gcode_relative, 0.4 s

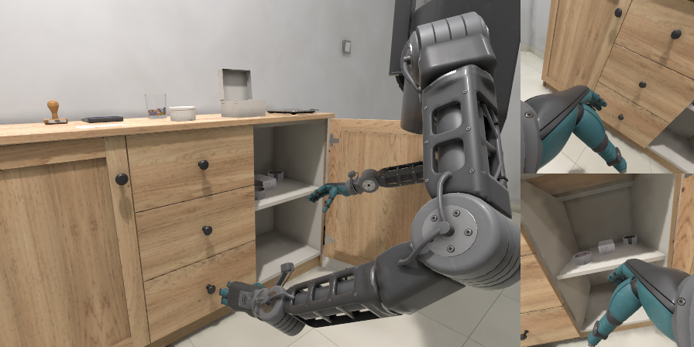R 348 -299 454, 60 40 -69, 64 -76 12, 96, tips 15 -12 123, 21 106 124, 4 106 125, -13 107 122. L 418 235 385, 18 -83 -53, -98 -19 -3, 96, tips 15 12 123, 21 -106 124, 4 -106 125, -13 -107 122. Base. Camera 130 871 875, 36 -90 -24, -93 -37 -1

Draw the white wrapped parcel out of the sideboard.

T1 G91 G1 X30.5 Y-42.6 Z13.6 A0.8 B2.3 C-10.9 S96.0
